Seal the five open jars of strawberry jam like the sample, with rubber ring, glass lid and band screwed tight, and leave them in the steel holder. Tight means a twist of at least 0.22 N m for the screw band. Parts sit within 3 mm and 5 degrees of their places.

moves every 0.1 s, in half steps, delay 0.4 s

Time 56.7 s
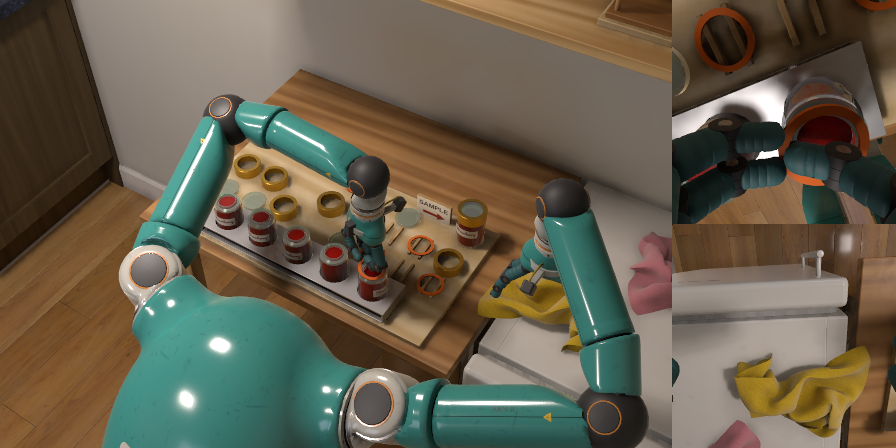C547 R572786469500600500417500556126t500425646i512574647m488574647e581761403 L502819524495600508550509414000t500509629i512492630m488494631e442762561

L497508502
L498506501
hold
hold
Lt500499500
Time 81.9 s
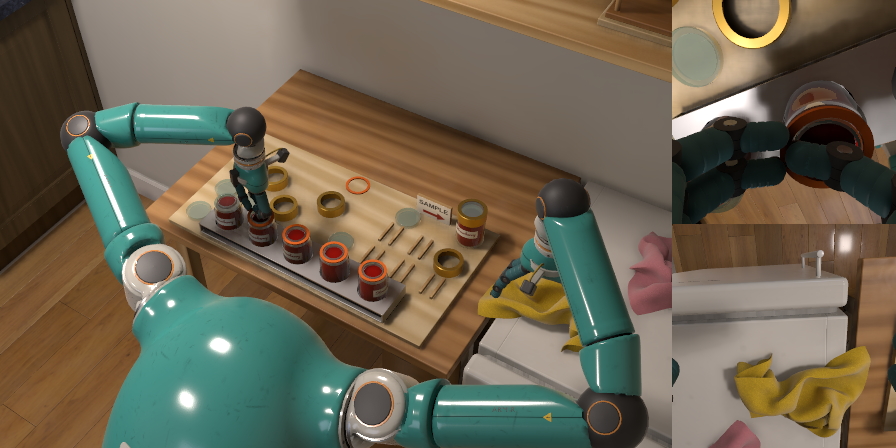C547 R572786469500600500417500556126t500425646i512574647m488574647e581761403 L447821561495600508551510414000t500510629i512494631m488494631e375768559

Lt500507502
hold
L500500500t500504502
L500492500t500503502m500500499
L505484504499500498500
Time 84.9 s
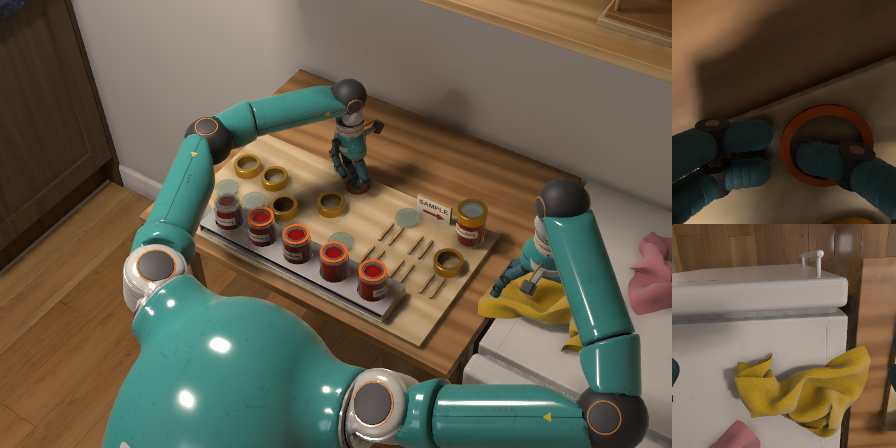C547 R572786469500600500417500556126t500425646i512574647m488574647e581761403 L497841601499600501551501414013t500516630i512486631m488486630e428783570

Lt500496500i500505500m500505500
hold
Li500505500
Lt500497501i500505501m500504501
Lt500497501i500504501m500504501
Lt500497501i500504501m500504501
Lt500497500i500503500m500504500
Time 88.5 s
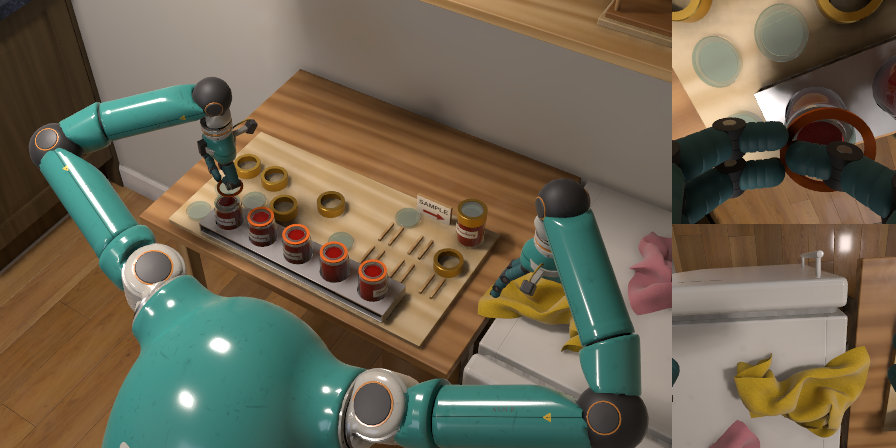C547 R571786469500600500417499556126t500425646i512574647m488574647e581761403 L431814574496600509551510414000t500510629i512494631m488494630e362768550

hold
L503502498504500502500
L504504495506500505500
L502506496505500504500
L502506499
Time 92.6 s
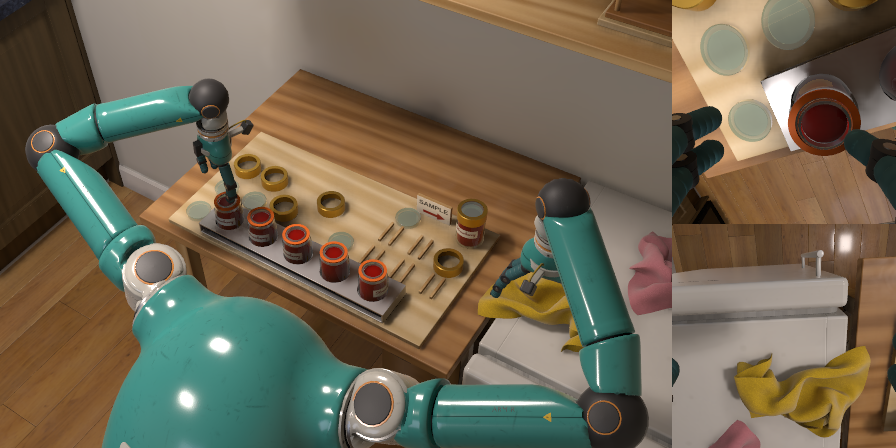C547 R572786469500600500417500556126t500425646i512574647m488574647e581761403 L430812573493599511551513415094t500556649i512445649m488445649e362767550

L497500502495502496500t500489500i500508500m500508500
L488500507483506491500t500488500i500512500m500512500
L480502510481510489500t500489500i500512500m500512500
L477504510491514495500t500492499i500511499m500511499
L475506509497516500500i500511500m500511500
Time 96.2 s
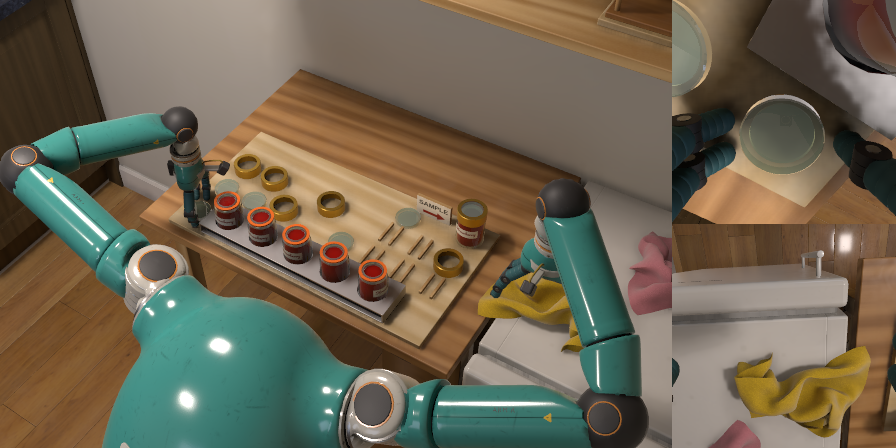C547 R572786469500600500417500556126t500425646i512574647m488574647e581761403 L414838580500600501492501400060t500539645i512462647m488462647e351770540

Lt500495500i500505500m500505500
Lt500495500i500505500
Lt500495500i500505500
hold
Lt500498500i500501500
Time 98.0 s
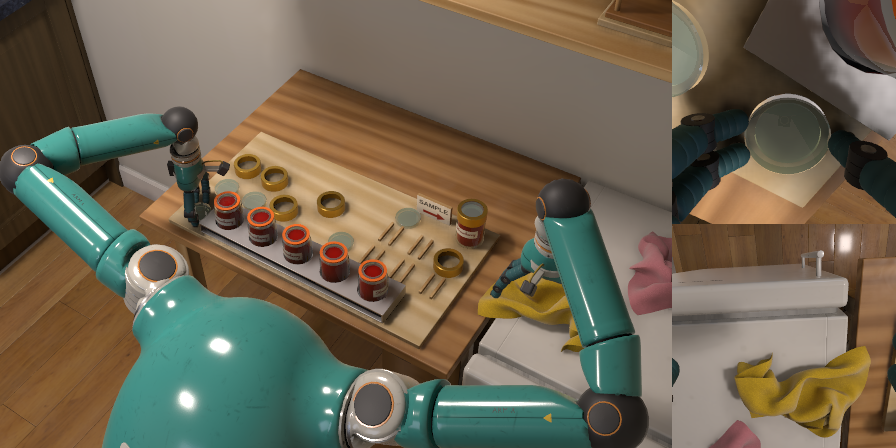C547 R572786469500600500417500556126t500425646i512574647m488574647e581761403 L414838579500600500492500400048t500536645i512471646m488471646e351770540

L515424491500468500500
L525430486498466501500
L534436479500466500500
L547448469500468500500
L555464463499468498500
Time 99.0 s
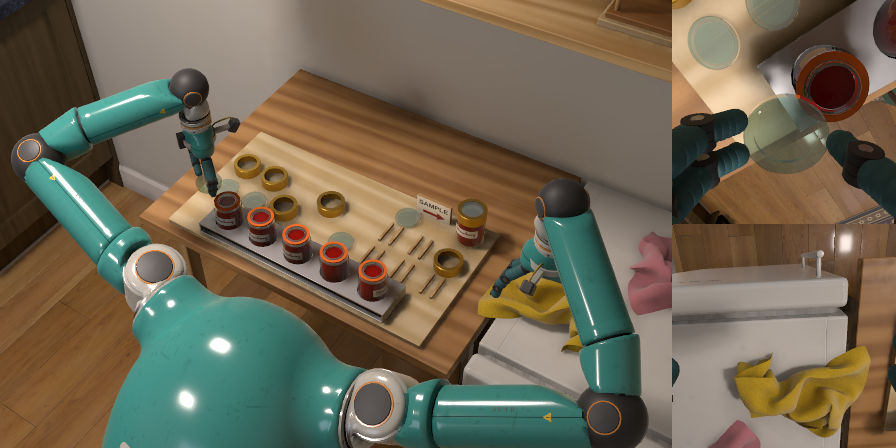C547 R572786469500600500417500556126t500425646i512574647m488574647e581761403 L425810572500600502538502408047t500535646i512470646m488471646e357768546

hold
hold
hold
L498502501
L498504504
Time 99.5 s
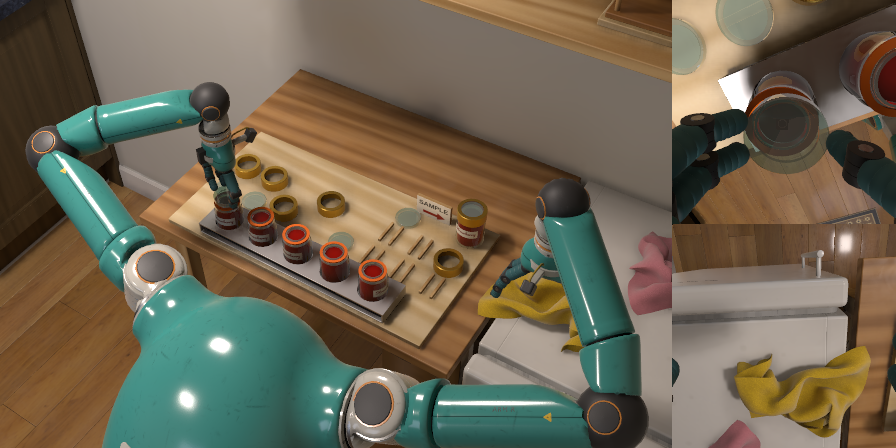C547 R572786469500600500417500556126t500425646i512574647m488574647e581761403 L433814567499600501551502414047t500535646i512470646m488471646e361768550

L498506504
L498510501
L500512500
L500510500
L500506500
hold
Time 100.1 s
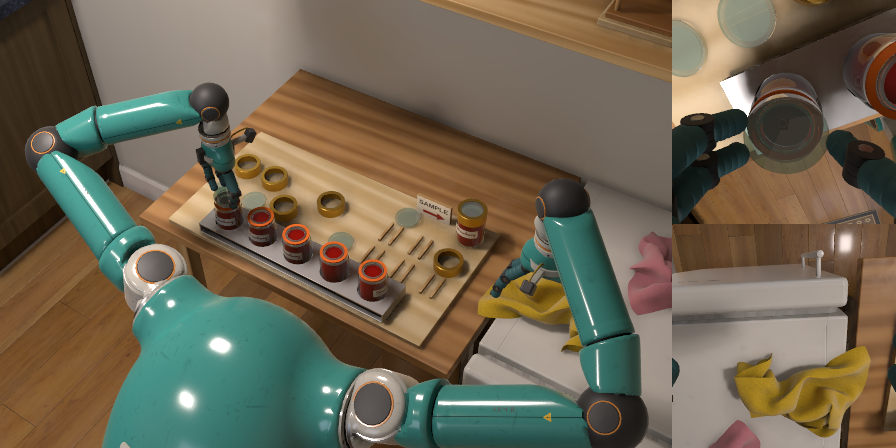C547 R572786469500600500417500556126t500425646i512574647m488574647e581761403 L432815568499600501551502414047t500535646i512470646m488471646e361768550

hold
hold
L500504500
L500508500
L500500500
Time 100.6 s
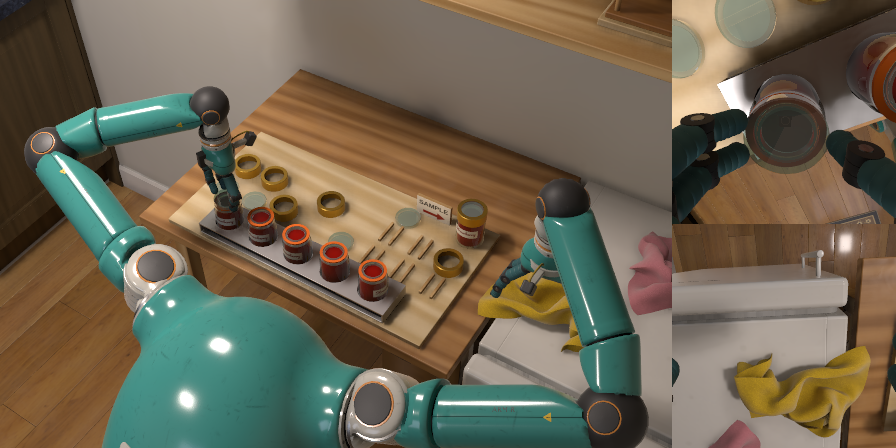C547 R572786469500600500417500556126t500425646i512574647m488574647e581761403 L432817568499600501551502414047t500535646i512470646m488471646e361769549

hold
hold
hold
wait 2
Lm500502500
Lt500498500i500501500m500501500
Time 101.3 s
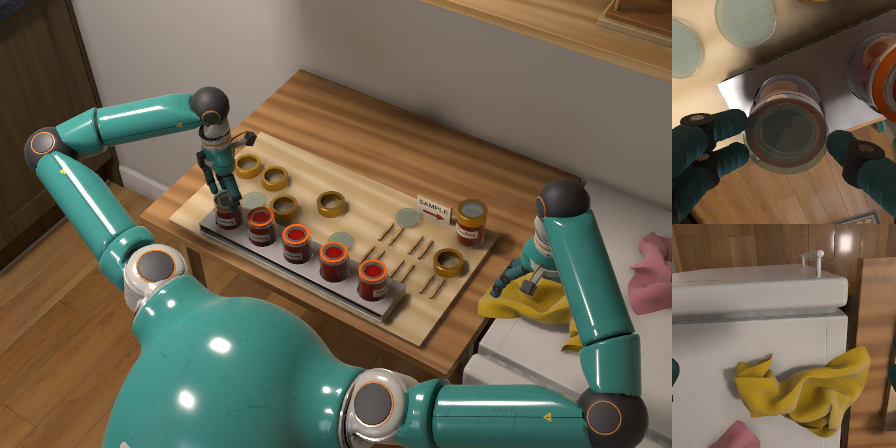C547 R572786469500600500417500556126t500425646i512574647m488574647e581761403 L432817568499600501551502414048t500535646i512470647m488471646e361769549

L500500500500502500500t500501500i500499500m500499500
Lt500502500i500498500m500498500
Lt500503500i500497500m500497500
Lt500504500i500496500m500496500
L500498500t500504500i500493500m500493500
L500488500t500502500
L499478506i500496500
L496476534
L490480566500498500500
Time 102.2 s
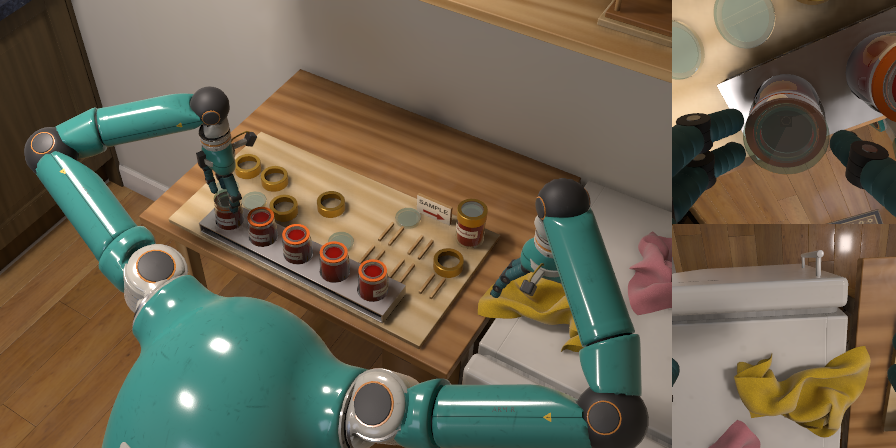C547 R572786469500600500417500556126t500425646i512574647m488574647e581761403 L432817568499600501550502413053t500538646i512467647m488468646e361769549

L487496585
L487516591
L485542582
L488562567
L493572546
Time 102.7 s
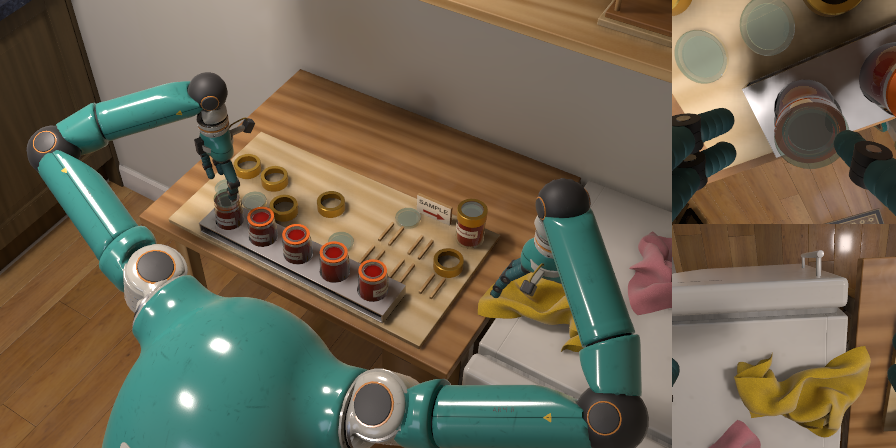C547 R572786469500600500417500556126t500425646i512574647m488574647e581761403 L431812575499600501550501414061t500540646i512462647m488462646e362768551

L495572524
L497560510
L500542503
L500522500
hold
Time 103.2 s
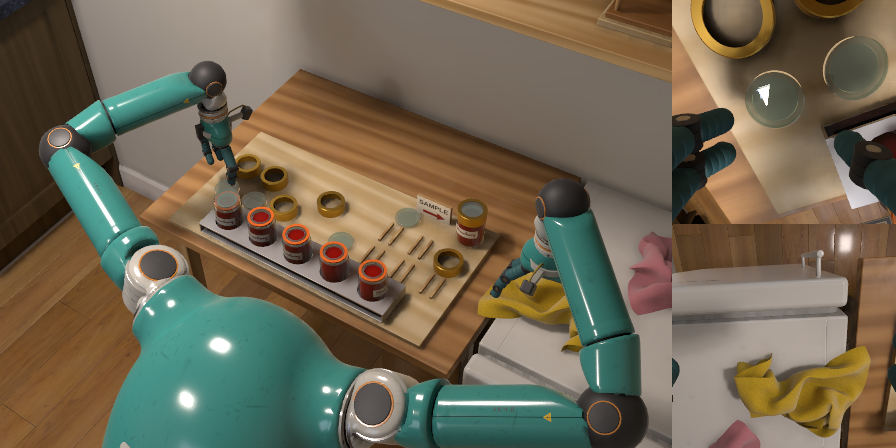C547 R572786469500600500417500556126t500425646i512574647m488574647e581761403 L428824595499600500551501414061t500540646i512462647m488462646e365772554

hold
L502510499
L503520500
L503522500
L502516499
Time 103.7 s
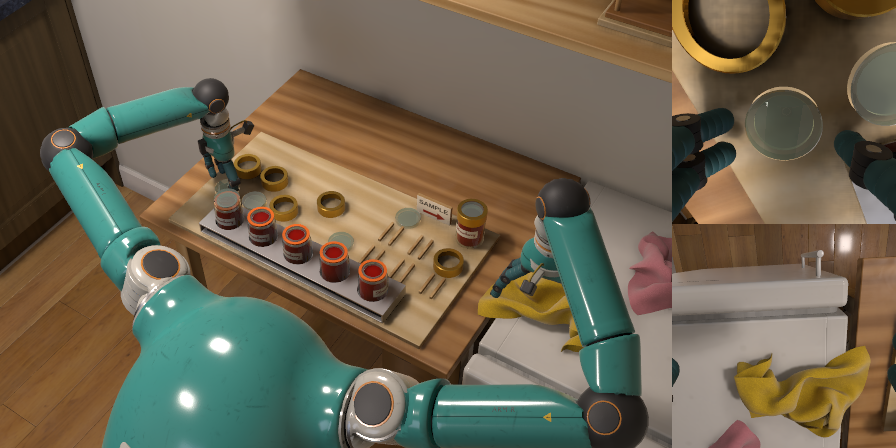C547 R572786469500600500417500556126t500425646i512574647m488574647e581761403 L428834596499600501551501414061t500540646i512462647m488462646e365774555

L500508500
hold
hold
Lt500496500i500504500m500504500
Lt500493500i500506500m500506500
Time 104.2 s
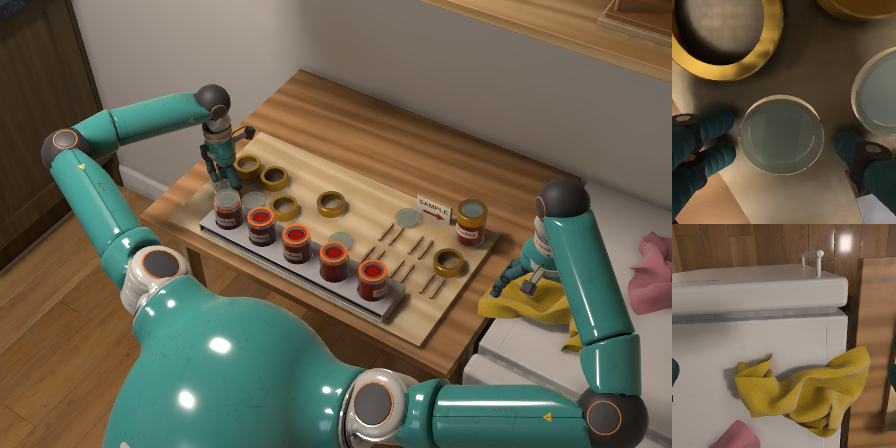C547 R572786469500600500417500556126t500425646i512574647m488574647e581761403 L428838596499600501551501414060t500539645i512462647m488462646e365775555

Lt500496500i500503500m500503500
Lt500494500i500503500m500503500
L498506501t500494500i500503500m500503500
hold
Lt500494499
Lt500494499i500502499m500503499
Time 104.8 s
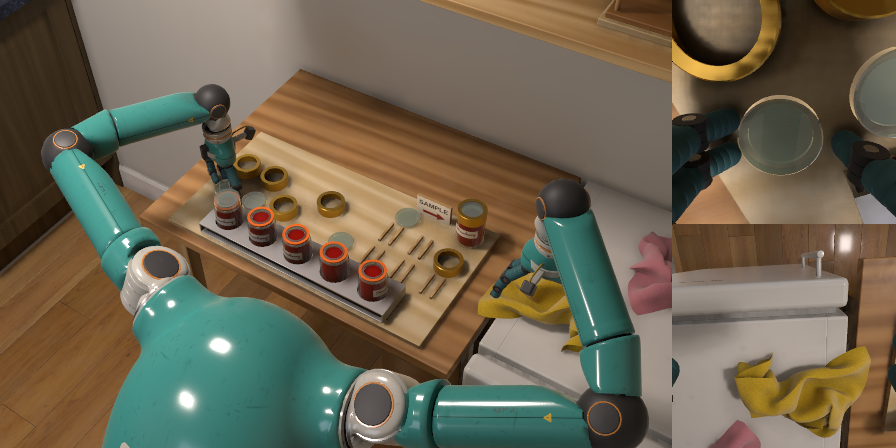C547 R572787469500600500417500556126t500425646i512574647m488574647e581761403 L429838596500600500551500414055t500538645i512466647m488466646e366775555

Lt500494499i500502499
Li500502500
Lm500502500
hold
hold
L497492502
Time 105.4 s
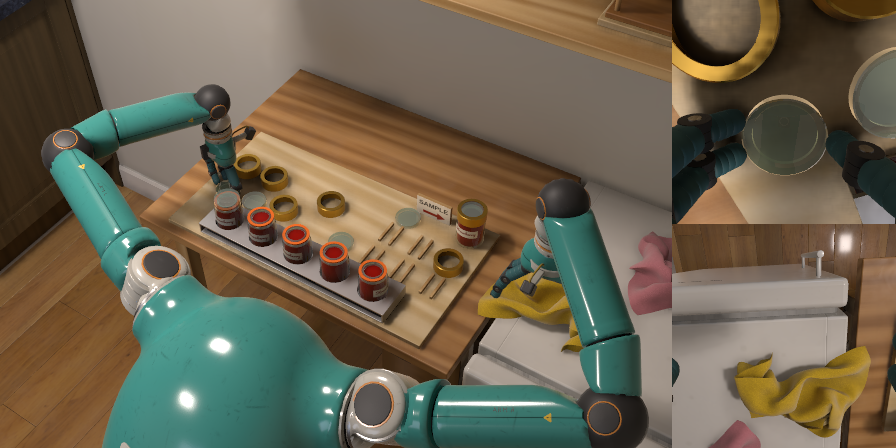C547 R572786469500600500417500556126t500425646i512574647m488574647e581761403 L429838596500600500551500414048t500534645i512469646m488469646e365775555

L498478501
L504448495i500502500
L508424484
L518416468e505478496
L526422452i500503499
L534430439
L539444430
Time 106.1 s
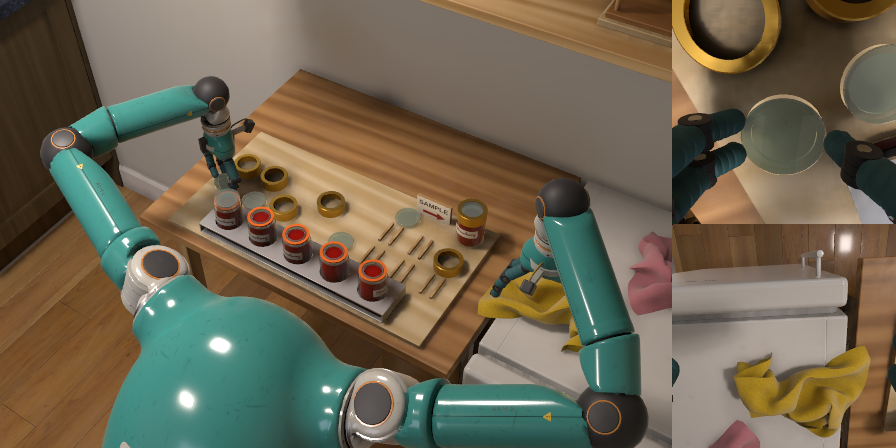C547 R572786469500600500417500556126t500425646i512574647m488574647e581761403 L429830595499600501551501414048t500533645i512468647m488469646e365774555

L543454421
L545466417
L547478416499500498500
L547490416
L541508426
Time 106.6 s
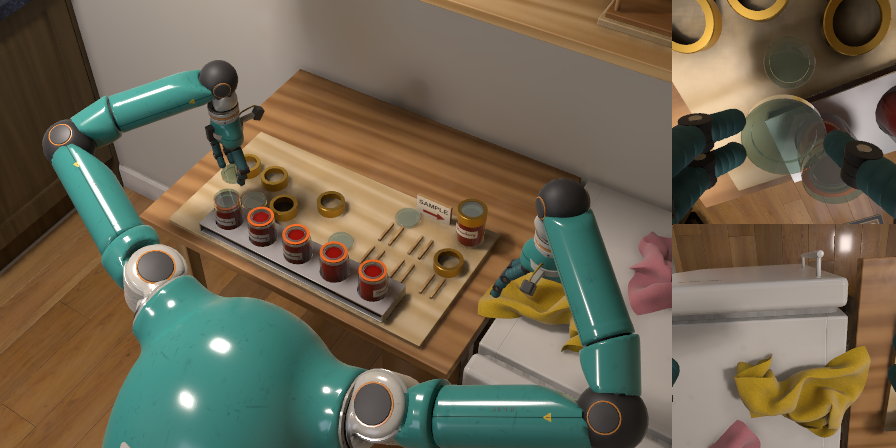C547 R572786469500600500417500556126t500425646i512574647m488574647e581761403 L437811580499600502551502414047t500533645i512469646m488469646e368769555

L532526440497500500500e524494512
L519536465
L506534488
L500522500
hold
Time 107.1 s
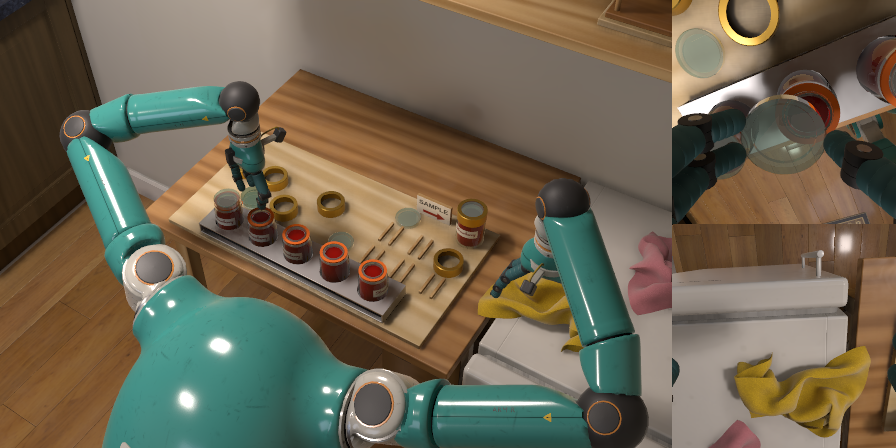C547 R572786469500600500417500556126t500425646i512574647m488574647e581761403 L449809558499600502551502414047t500533645i512469646m488469646e375767559

L500500500
hold
hold
L501502502
L501506502
L501510502
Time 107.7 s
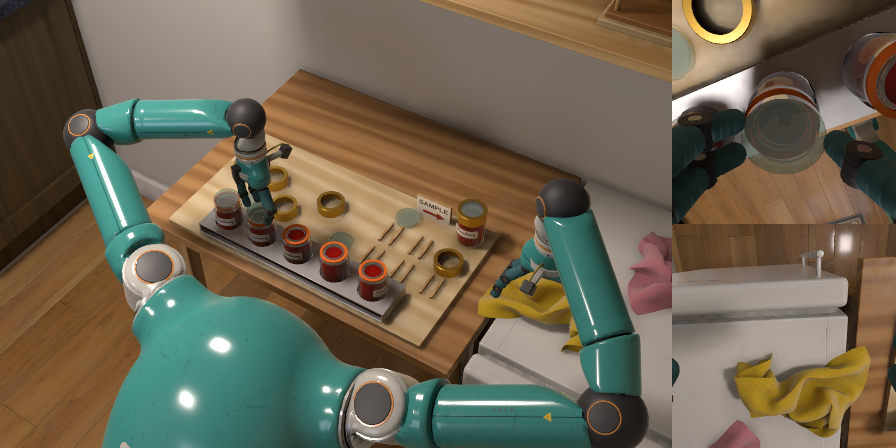C547 R572786469500600500417500556126t500425646i512574647m488574647e581761403 L450815555499600501551501414047t500533645i512469646m488469646e377767560

L500512500
L500512500
hold
hold
L500500500
hold
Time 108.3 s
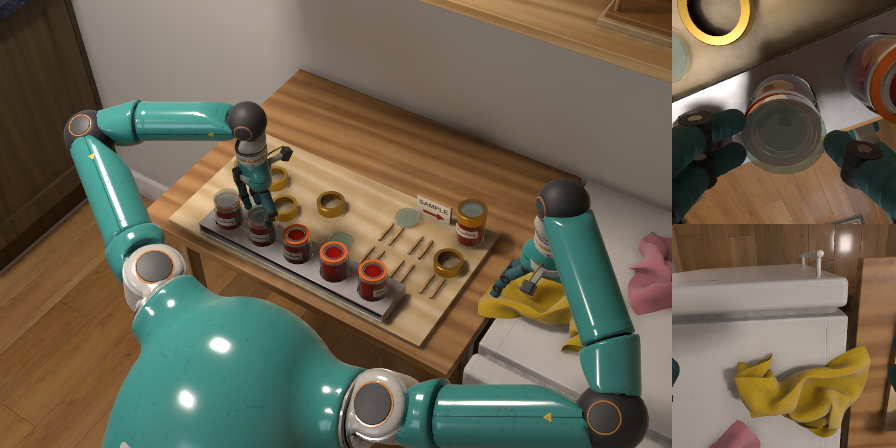C547 R572786469500600500417500556126t500425646i512574647m488574647e581761403 L451817555499600501551501414047t500533645i512469646m488469646e377768560

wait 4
Lt500498500i500501500m500501500
L498500501500502500500t500499500i500501500m500501500
Lt500502500i500498500m500498500
Lt500503500i500497500m500497500
Lt500504500i500495500m500495500
L500500500t500505500i500495500m500494500
L500488500t500503500i500496500
L499478506i500497500
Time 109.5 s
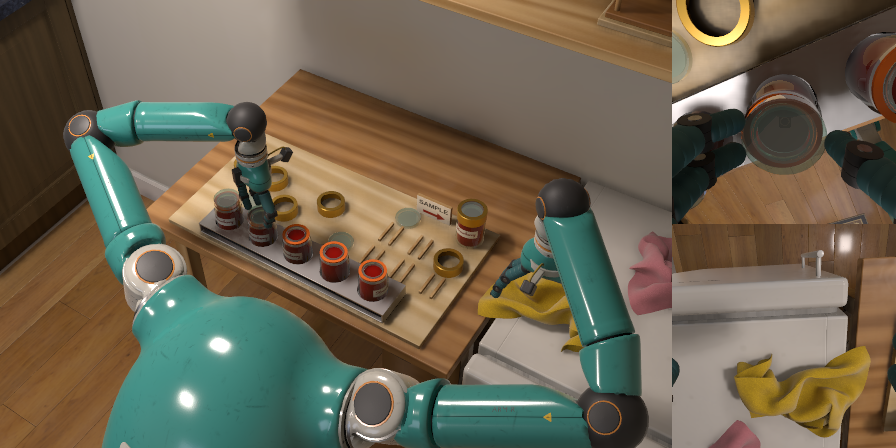C547 R572786469500600500417500556126t500425646i512574647m488574647e581761403 L450817556499600501550501413049t500534645i512468646m488468646e376768560

L494472535
L486476567500498500500
L479492587
L478514593
L480540586
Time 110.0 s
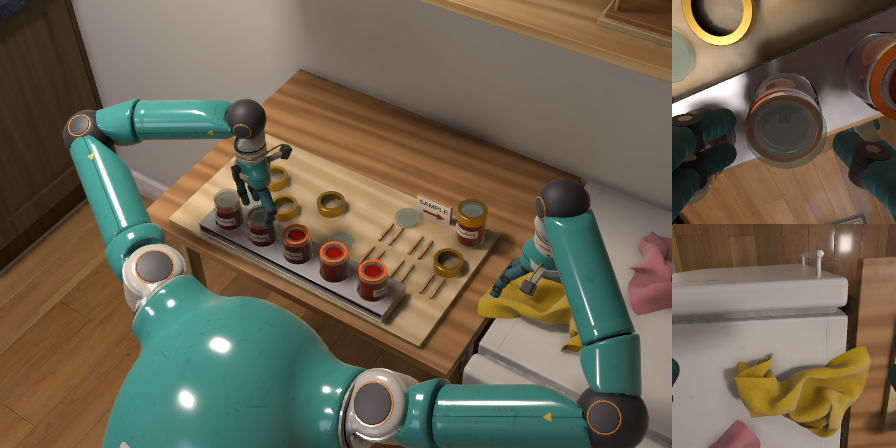C547 R572786469500600500417500556126t500425646i512574647m488574647e581761403 L450815556499600501550501413060t500539645i512463646m488462646e376768560

L483562573
L488574550
L492576529
L495564514
L500546503
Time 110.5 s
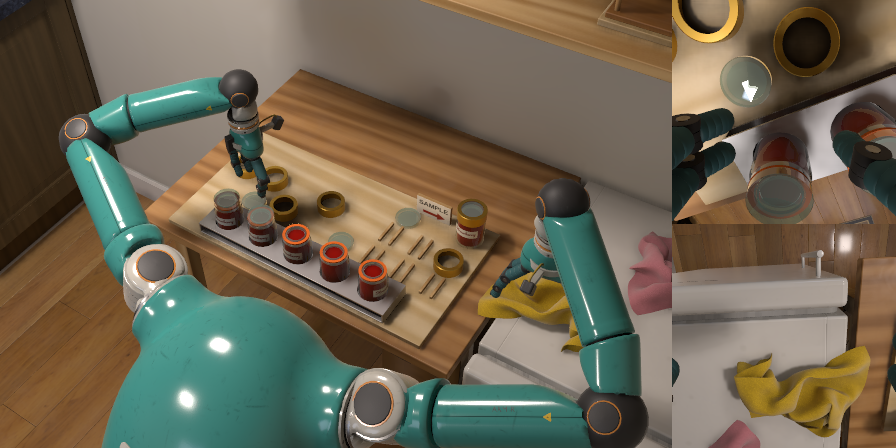C547 R572786469500600500417500556126t500425646i512574647m488574647e581761403 L445816577499600500551500414060t500539645i512462646m488462646e374770559

L502524499
hold
L500500500
hold
L500502500
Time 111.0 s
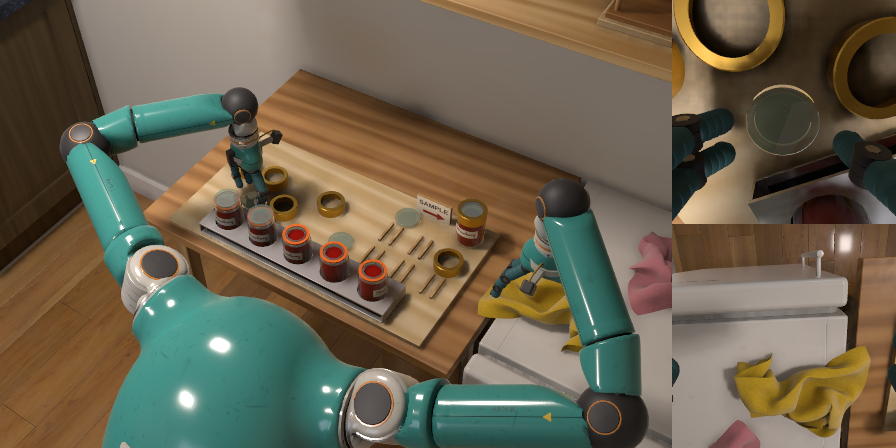C547 R572786469500600500417500556126t500425646i512574647m488574647e581761403 L443833585499600500551501414060t500539645i512462646m488462646e373775560

L500510500
L500520500e500500500
L500520500e500500500
L500514500
L498508501
hold
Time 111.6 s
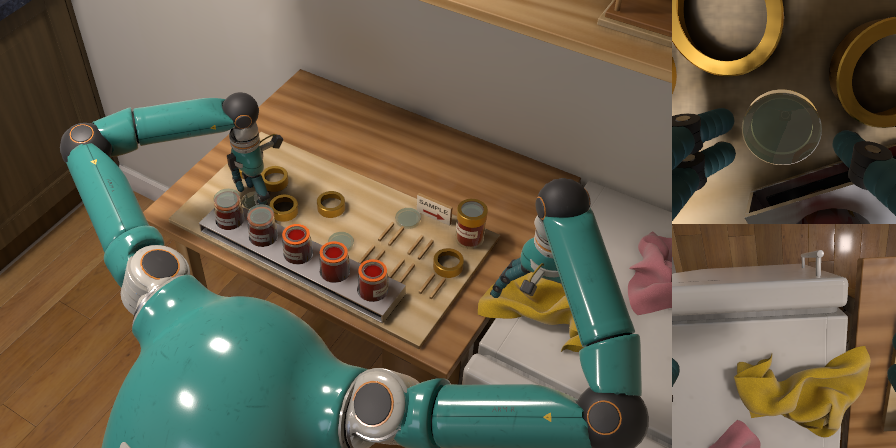C547 R572786469500600500417500556126t500425646i512574647m488574647e581761403 L444836585500600501551501414060t500539645i512462646m488462646e373776560

hold
Lt500496500i500504500m500504500
Li500502500m500502500
Li500503500m500503500
Lt500495500i500503500m500503500
Lm500504500
Lt500495500
Lt500495500i500502500m500504500
Li500503500
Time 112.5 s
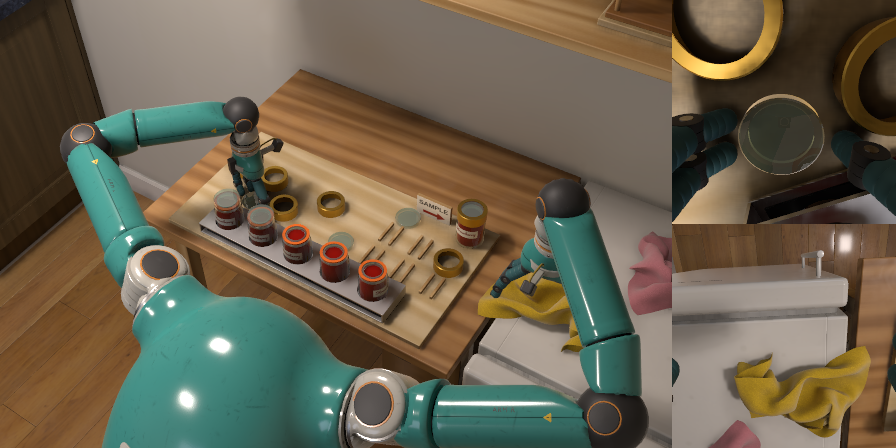C547 R572786469500600500417500556126t500425646i512574647m488574647e581761403 L444838585500600501551501414057t500538645i512464646m488464646e373776560

Lt500495500m500503500
Li500503500m500503500
Lt500495500m500503500
L498504501i500503500
L498494501
L500478500
L505448494t500496499m500503499
L511422481i500503499
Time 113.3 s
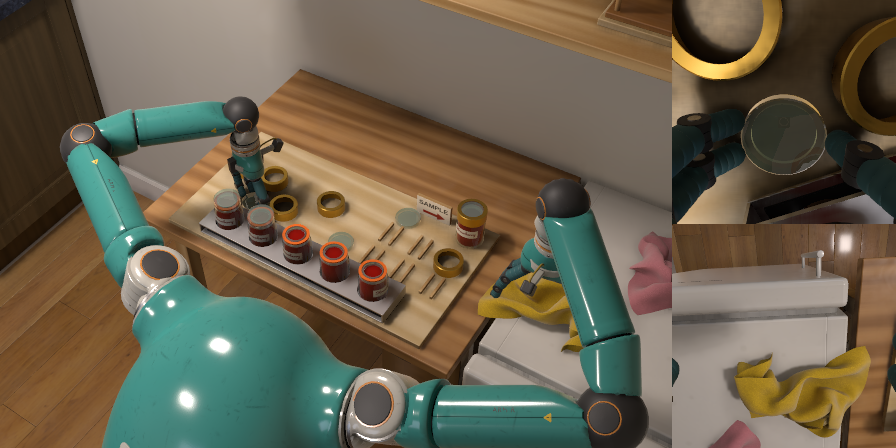C547 R572786469500600500417500556126t500425646i512574647m488574647e581761403 L444838585500600500551500414049t500534645i512468647m488468646e373776560

L520414464
L529420450m500503500e521474504
L537434436
L544444426
L547458421
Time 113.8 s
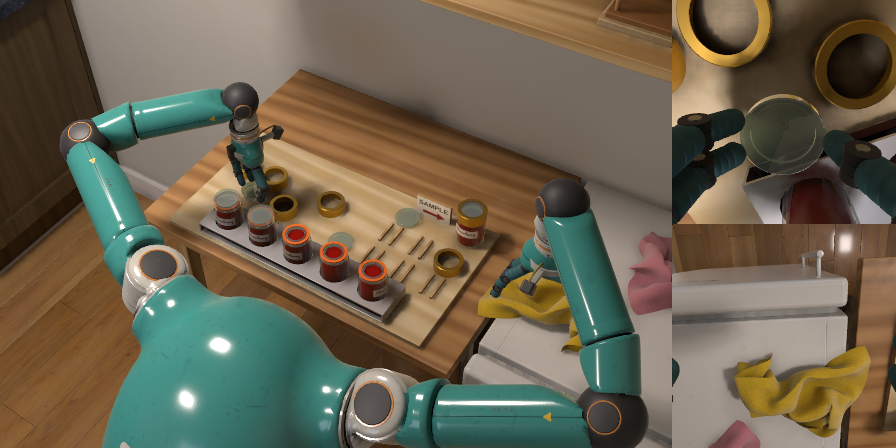C547 R572786469500600500417500556126t500425646i512574647m488574647e581761403 L445825583500600501551501414047t500533645i512468647m488469646e373773560

L549466417
L551478413497500500500
L550490414e557480512
L546508422
L536524435
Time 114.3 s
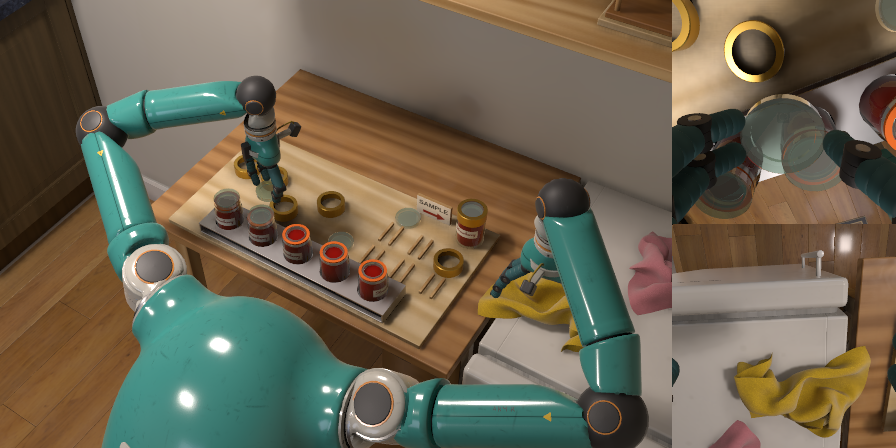C547 R572786469500600500417500556126t500425646i512574647m488574647e581761403 L456809564499600502551502414047t500533645i512468646m488469647e382768562

L521534461
L507536487
L500524500
L500508503499500498500
L500500500
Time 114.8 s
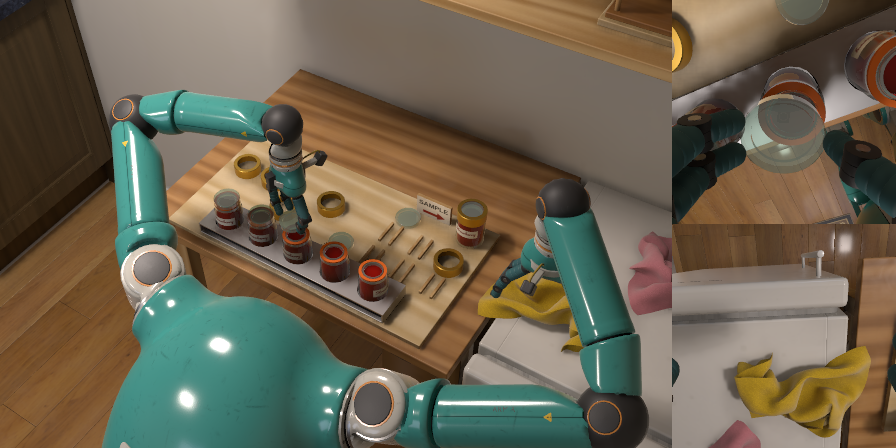C547 R572787469500600500417500556126t500425646i512574647m488574647e581761403 L468811543499600501551502414047t500533645i512469646m488469647e397764566

hold
hold
L500502503
L500506503
L500508500
L500510500
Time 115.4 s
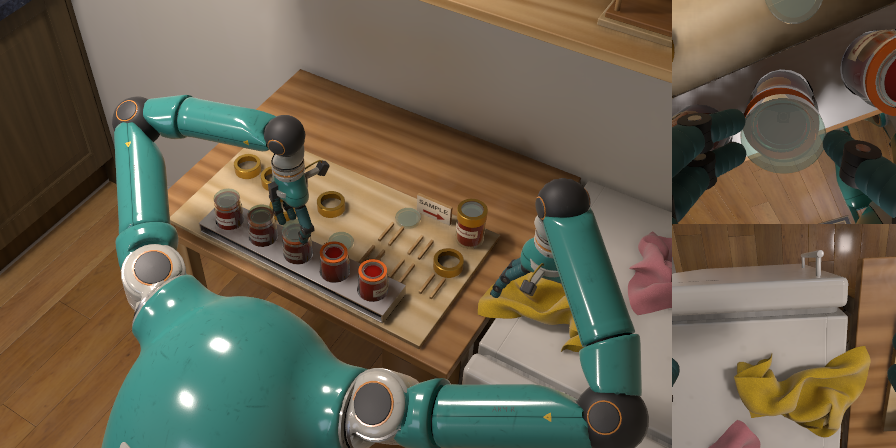C547 R572786469500600500417500556126t500425646i512574647m488574647e581761403 L468815543499600500551501414047t500533645i512469646m488469647e398767567

L500512500
L500508500
hold
L500500500
hold
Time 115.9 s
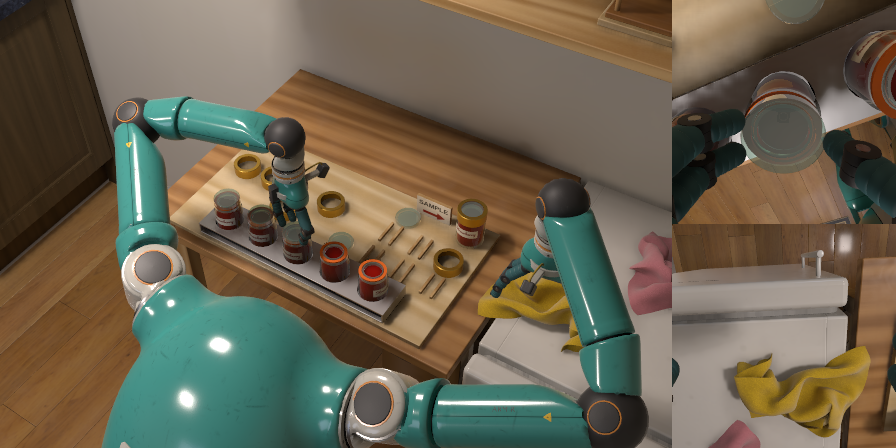C547 R572786469500600500417500556126t500425646i512574647m488574647e581761403 L468817543499600500551501414047t500533645i512469646m488469647e398767567

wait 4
L500500500500502500500t500498500i500501500m500502500
Lt500499500i500501500m500501500
Lt500502500i500498500m500498500
Lt500503500i500497500m500497500
Lt500504500i500496500m500495500
Lt500505500i500495500m500494500
L500488500
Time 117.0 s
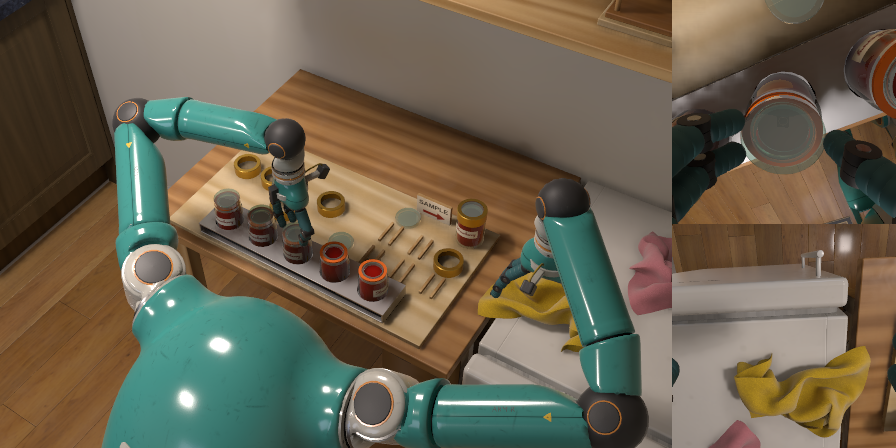C547 R572786469500600500417500556126t500425646i512574647m488574647e581761403 L468817543499600500550501414050t500534645i512467646m488468647e398768567

L505478504
L528476514m500499500
L552484525500498500500
L568506533
L570528535
L562550531
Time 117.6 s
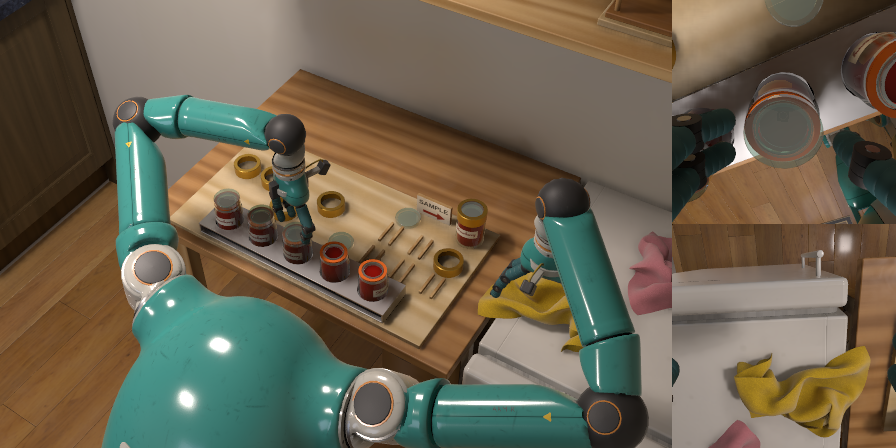C547 R571786469500600500417500556126t500425646i512574647m488574647e581761403 L469814544500600501550501413060t500539645i512462646m488462647e398767567

L549562525
L532566516e524524505
L517564509
L506550505
L501536502
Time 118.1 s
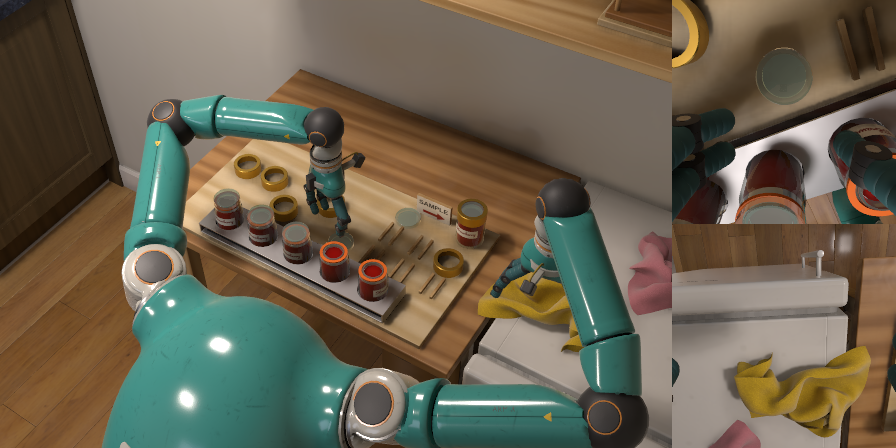C547 R572786469500600500417500556126t500425646i512574647m488574647e581761403 L486820552499600500551501414060t500540645i512462646m488462647e413771569

L500520500
hold
hold
hold
L500510500
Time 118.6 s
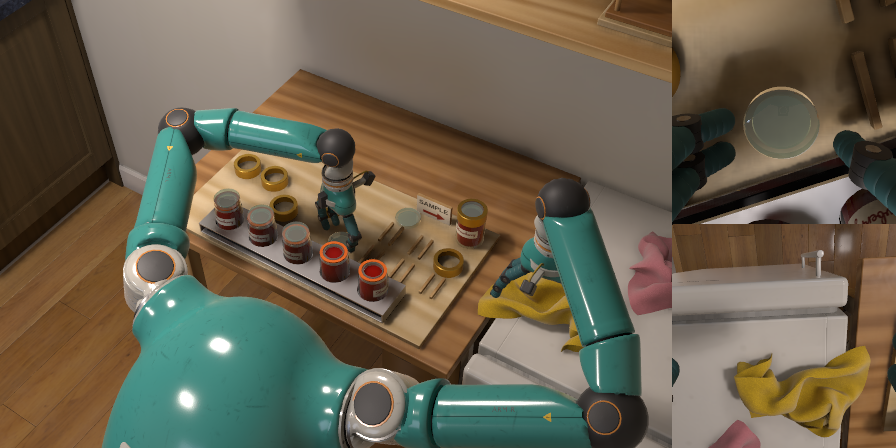C547 R572786469500600500417500556126t500425646i512574647m488574647e581761403 L490834554499600500551501414060t500540645i512462646m488462647e417777571

L498520501
L498522501
L500516500
hold
L500506500
hold
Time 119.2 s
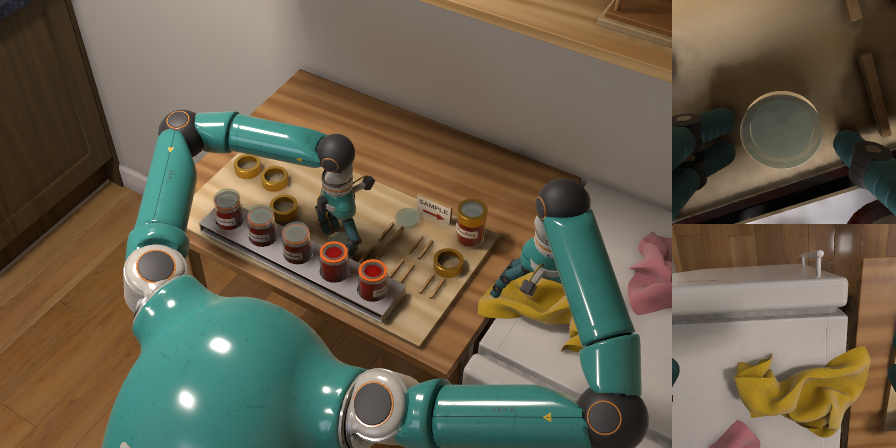C547 R572786469500600500417500556126t500425646i512574647m488574647e581761403 L490837554500600501551501414060t500540645i512462646m488462647e417778571

hold
L500506500501500502500
Li500499500
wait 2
Lt500492500i500509500m500508500
Lt500498500i500502500m500502500
